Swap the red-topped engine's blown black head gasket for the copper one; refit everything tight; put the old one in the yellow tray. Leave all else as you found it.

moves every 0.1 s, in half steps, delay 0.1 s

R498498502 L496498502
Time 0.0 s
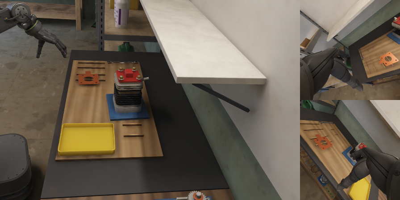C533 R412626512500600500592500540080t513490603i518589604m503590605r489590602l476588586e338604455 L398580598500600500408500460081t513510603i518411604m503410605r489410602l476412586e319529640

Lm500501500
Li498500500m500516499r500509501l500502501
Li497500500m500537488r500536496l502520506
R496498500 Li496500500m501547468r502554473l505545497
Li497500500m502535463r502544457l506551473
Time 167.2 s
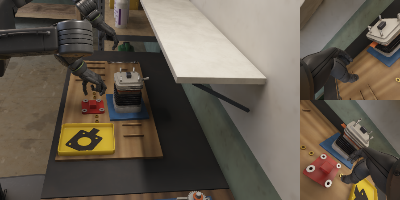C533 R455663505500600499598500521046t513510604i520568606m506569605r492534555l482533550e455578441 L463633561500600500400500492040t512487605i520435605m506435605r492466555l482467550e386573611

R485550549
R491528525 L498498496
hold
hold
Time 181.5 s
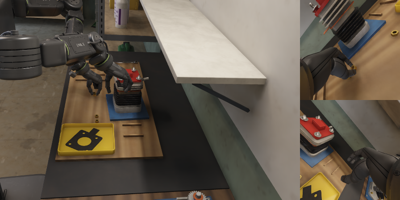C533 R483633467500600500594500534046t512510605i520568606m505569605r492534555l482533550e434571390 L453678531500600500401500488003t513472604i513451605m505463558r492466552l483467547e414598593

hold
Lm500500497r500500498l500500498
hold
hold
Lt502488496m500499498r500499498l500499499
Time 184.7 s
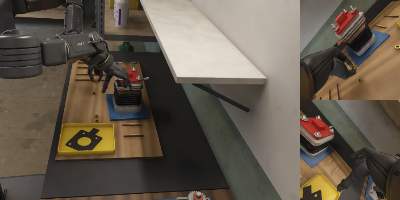C533 R483632467500600500594500534061t512490603i513589604m505537562r492534555l482533550e434570390 L454656532500600500401500487003t513472604i513451605m506462553r492465548l482466543e410581596

L512382501e474412501
L526396501500504500500e479420492
L542416498500512500500e485442490
L559444494500524500500e497480494
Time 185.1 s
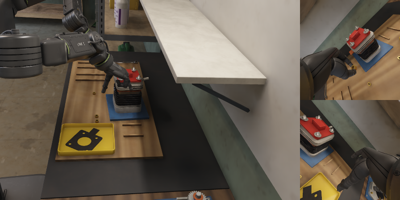C533 R483633467500600500594500534061t512490603i513589604m505537562r492534555l482533550e434570390 L458636532500600500401500489003t513472604i513451605m506462553r492465547l482465543e406568596

L573468493500534500500e506506497
L585488493500538500500e519518490
L593498493498540498500e528520481
L595504492498542498500
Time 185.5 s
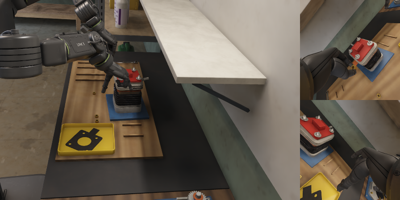C533 R483632467500600500594500534061t512490603i513589604m505537562r492534555l482533550e434570390 L472630530499600501400499509003t513472604i513451605m506462553r492465547l482465543e409569594

L598504490498542498500
L593508491500542498500
L585510493500538498500
L561520494500526498500
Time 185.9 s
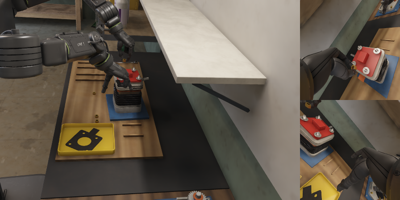C533 R483633467500600500594500534061t512490603i513589604m505537562r492534555l482533550e434570390 L490631529499600500406499535003t513472604i513451605m506462553r492465547l482465543e416574588

L534528497500514498500
hold
L500512500
L496504502
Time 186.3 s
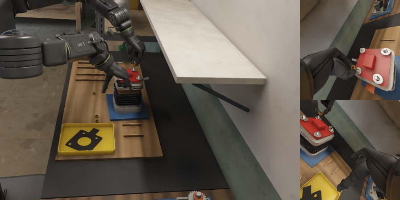C533 R483633467500600500594500534061t512490603i513589604m505537562r492534555l482533550e434570390 L496635528500600500410499544003t513472604i513451605m506462553r492465547l482465543e418578585

L496502502498500498500
hold
hold
L498498500500500500500
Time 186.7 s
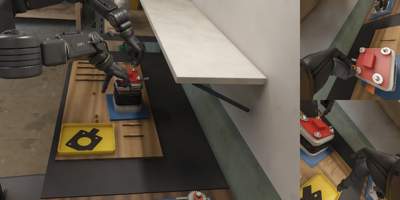C533 R483633467500600500594500534061t512490603i513589604m505537562r492534555l482533550e434570390 L496635528500600500410501544003t513472604i513451605m506462553r492465547l482465543e418578586

hold
hold
hold
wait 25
Lt501487496i501510497r499499499
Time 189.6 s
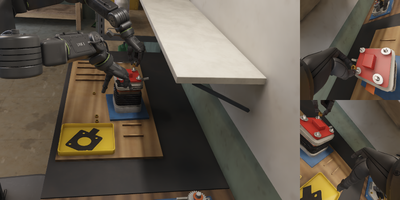C533 R483633467500600500594500534061t512490603i513589604m505537562r492534555l482533550e434570390 L496635528500600500410500544003t513472604i513451605m506462553r492465547l482465543e418578586

hold
hold
Li502512496
hold
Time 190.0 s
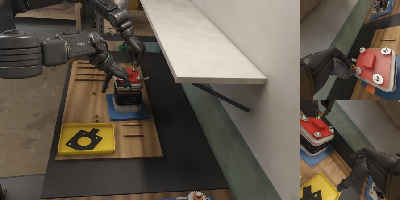C533 R483633467500600500594500534061t512490603i513589604m505537562r492534555l482533550e434570390 L496635528500600500410500544003t514471604i513449606m506462553r491464547l482465543e418578586

L496500502
L498504504
L497508506
L497510506
L498510504
L498510502e505500494
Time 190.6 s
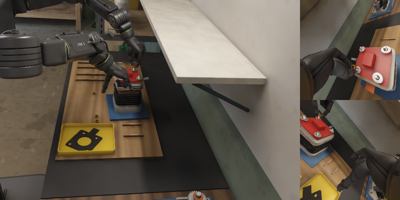C533 R483633467500600500594500534061t512490603i513589604m505537562r492534555l482533550e434570390 L496637529500600500410500544003t514471604i513449606m506462553r491464547l482465543e418579586

L498512502
L498512500
hold
hold
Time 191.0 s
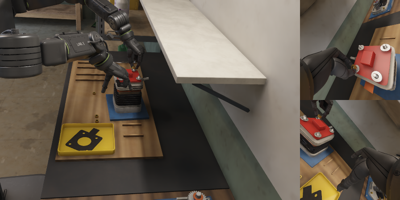C533 R483633467500600500594500534061t512490603i513589604m505537562r492534555l482533550e434570390 L497639529500600500410500544001t512470604i513452605m506462553r491464547l482465543e418579586

L498498500
L496498498
hold
hold
Lt504489496
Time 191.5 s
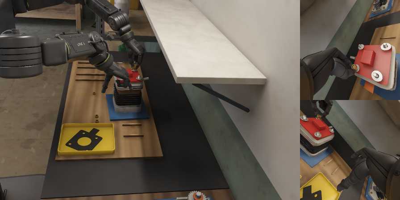C533 R483633467500600500594500534061t512490603i513589604m505537562r492534555l482533550e434570390 L496639529500600500410500544000t512470603i513452605m506462553r491464547l482465543e418579586

hold
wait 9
R478512516t500508501i500491502 Lt503493498i501506498
R458528534t500514501i500485502 L498498498t501498500i500501500
R434544556t500515501i500485501 L505498511t500501500i500499500
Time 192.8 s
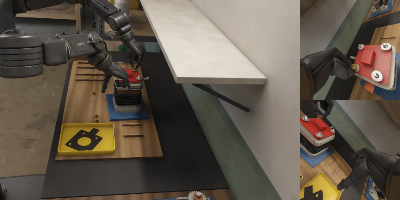C533 R480635469500600500594500534049t512497604i513581605m505537562r492534555l482533550e436570392 L497639529500600500410500544001t512471604i513452605m506462553r491464547l482465543e418579586

R423556567t500512500i500489500 L508498525500498500500t500501500i500499500
R420570572500498500500t500512500i500489500e555516570 L497500534t500501500i500498500
R428580571t500513500i500488500 L479500524t500505500i499493500m500500502r500500501l500500501
R441594564t500502500i500499500 L462500480t500504500m500500503r500502505l501502502
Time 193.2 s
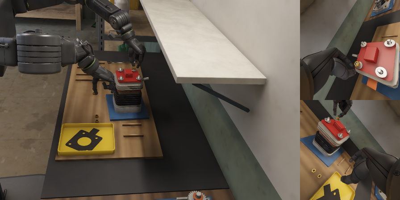C533 R467647482500600499594500534025t512513605i513565606m505537562r492534555l482533550e445573403 L496639533500600500410500543005t512473604i513449605m506462553r491464547l482465543e417580588

R456604556t501506499i501495499m500500499r500500499l500500499 L458498435m500501506r500501504l500502504
R471614545t500501500i500496500m500501500r500500501l501500500e541580572 L490498425t501502501m500501503r501502504l500501503
R482614534t500503500m500500501r500500501e531580568 L526498438m500500502r500501503l500500502e535502447
R488596523t499500500i499500500m500500501r500500501l500500501e521566552 L550496503t500501500i501504499m500500502l501500501
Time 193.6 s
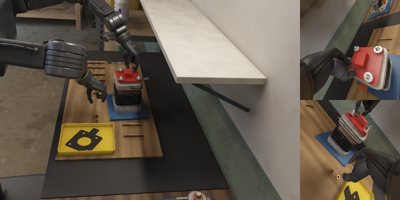C533 R461669491500600499594501534020t513516604i513561606m505537563r492534556l483533550e453587418 L496639523500600500410500543011t513477605i512444605m506463558r492467553l482467547e420579584

R494572519t500506499i500495499m500500499r500500499l500500499 L548498559i500501500m500499503r500500502l501500501
R497542514t500501500i500499500m500500499r500500499l499500500 L508500577m500500502r500500502l500500501
Rt500502500i500497500l500501500 L469502563t493498500m500500502l500500501
R499504506t501506499i501493499m500500499r500500499l500500499 L449500509t486496501l500500501
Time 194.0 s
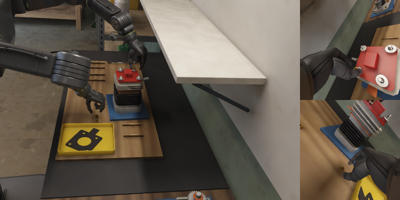C533 R460677493500600500594500534016t513519604i513559605m505537562r492534555l482533550e454594422 L498639532500600500410500543013t518479605i512444606m506463561r492467554l482467548e418580587

Rt500500501i500501500m500500501r500500501l501500500 L449502447t493497500l500500501
Rt500499500r500500501 L486498424t497499500m499500501l500500501
L524498438l500500501e535500447
Rt500499500 L548496501i501505499m500500501r500500501
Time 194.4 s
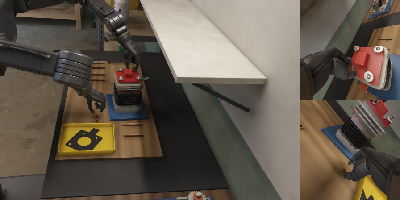C533 R461677494500600500594500534016t513520604i513559605m505537563r492534556l482533550e455594422 L495639524500600500410500543011t512477605i512443606m505463562r492467555l482467549e420579584

L548498559i500502500l501500501
L508500577
L469502565t493499500
L449502509t485498500
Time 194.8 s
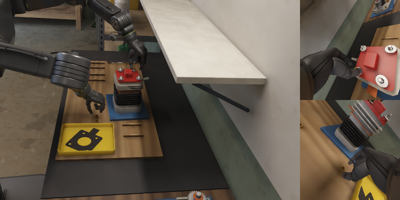C533 R460677493500600500594500534016t513519604i513560605m505537563r492534556l482533550e454594422 L496639533500600500409500542011t516478605i512445606m506463562r492467556l482467550e418580587

L449502447t493498499
L486498422t496499500
L522496438t499500500i501504499e535502449
L548496503e523514470
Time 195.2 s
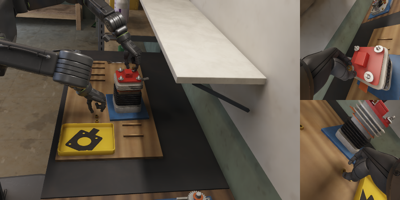C533 R461677494500600500594500534016t513519604i513560605m505537563r492534556l482533550e455594422 L495639523500600500410500543011t512477605i512444606m506463562r492467556l482467550e420579584

L548498559e504516498
L510500579e481512532
L469502563t493499500
L449500507t486496500
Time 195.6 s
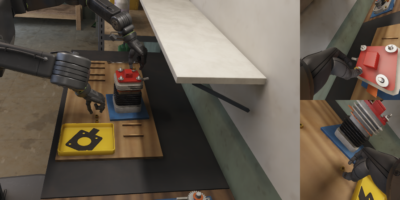C533 R460677493500600500594500534016t513519604i513560605m505537563r492534556l482533550e454594422 L496639533500600500409500542012t516479605i513445605m506463562r492467556l482467550e418580587

L447502444t494497499
L486498422
L524498438t498500500
L548496503
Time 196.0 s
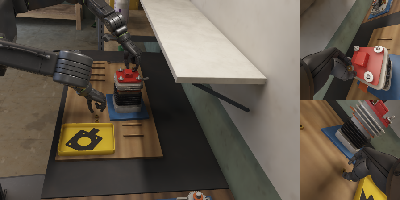C533 R460677493500600500594500534016t513519604i513560605m505537563r492534556l482533550e455594422 L496639523500600500410500543011t512477604i513444605m506463562r492467556l482467550e420579584

L546498559e504518500
L508500579e481508532
L469502563t493499500e467492545
L449502505t488495499e479486526
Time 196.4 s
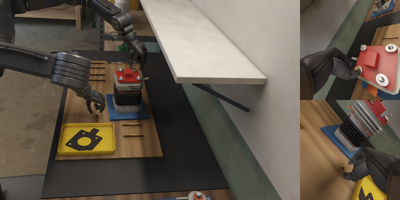C533 R460677493500600500594500534016t513519604i513560605m505537563r492534556l482533550e454594422 L498639533500600500410500543013t516479605i513444605m506463562r492467556l482467550e418580587

L448500442t496498499
L486496422t498499500
L524496438
L550496501
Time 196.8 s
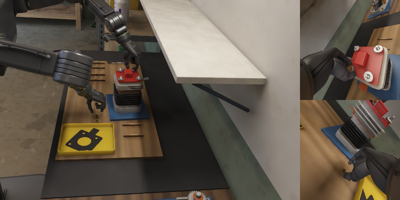C533 R460677494500600500594500534016t513519604i513560605m505537563r492534556l482533550e455594422 L495639523500600500410500543011t512477604i513444606m506463562r492467556l482467550e420579584

L548500559
L508502577
L473502572t493498500e467496547
L467502549t483498500
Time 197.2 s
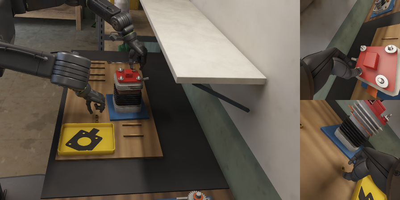C533 R460677493500600500594500534016t513519604i513560605m505537563r492534556l482533550e454594422 L498639532500600500410500543013t519479605i513444605m506463562r492467556l482467550e418581587

L478500520t492498499
Lt497499500
hold
L496498496t501500500
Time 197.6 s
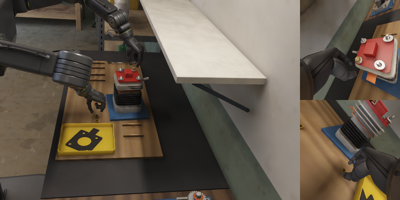C533 R461677494500600500594500534016t513519604i513560605m505537563r492534556l482533550e454594422 L495639535500600500410500543010t512477605i513444605m506463562r492467556l482467550e416580590

hold
hold
L498500502
L496500502
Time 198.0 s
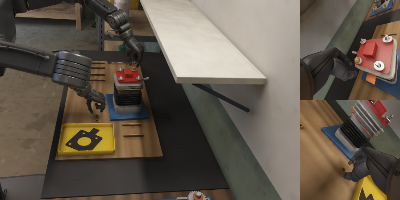C533 R461677494500600500594500534016t513519604i513560605m505537563r492534556l482533550e454594422 L495640535500600500410500543010t513477604i513444605m506463562r492467556l482467550e416580590

hold
hold
hold
L480500460
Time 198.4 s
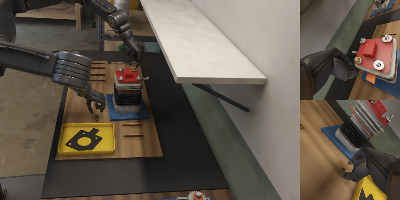C533 R460677494500600500594500534016t513519604i513560605m505537563r492534556l482533550e454594422 L495640535500600500410500543010t513477604i513444605m506463562r492467556l482467550e416580590

L467500426
L494500425
L531498453
L553498509i501505499
